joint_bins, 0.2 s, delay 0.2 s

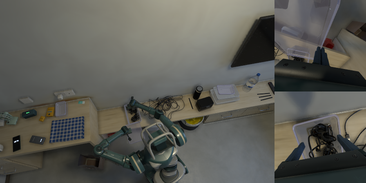R joints 66 1 -57 42 45 -82 51, 636 -60 89, 19 1 -98, -29 -96 -7, 110. L joints 114 43 -120 128 -92 66 68, 375 146 192, 14 -4 -99, 24 97 0, 1. Torso joints 117. Base. Camera -224 236 1998, 46 -21 -86, -51 -86 -7

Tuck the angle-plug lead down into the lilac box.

129 126 128 125 128 129 128 255 128 128 128 128 128 128 128 1 128 128 128 128
